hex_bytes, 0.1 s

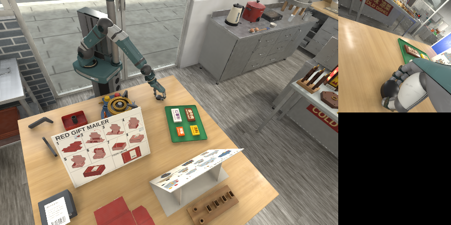R 58 992 983, 0 100 0, 90 0 -44, 37, tips 15 20 124, 24 71 125, 6 72 125. Base. Camera 1007, 10 76 64, 99 -13 0

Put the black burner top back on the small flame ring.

7AF7D974C80080081CC58800800800800800800800800800800800800
